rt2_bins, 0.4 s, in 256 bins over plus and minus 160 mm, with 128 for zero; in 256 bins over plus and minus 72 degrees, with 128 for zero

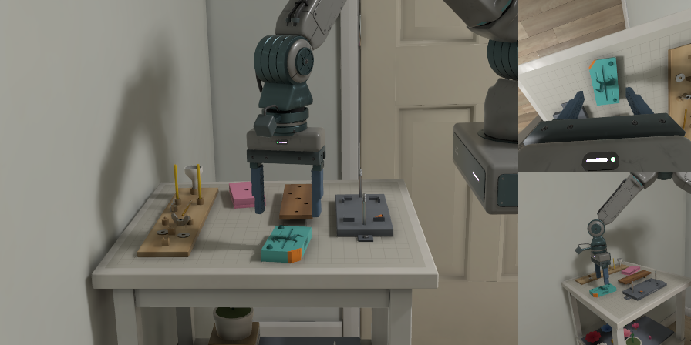R 497 353 888, 0 0 -100, 98 -20 0, 78. Base. Camera 439 1438 1242, 9 -96 -26, -100 -8 -4

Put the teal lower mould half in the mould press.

0 129 130 120 128 128 131 74 128 128 128
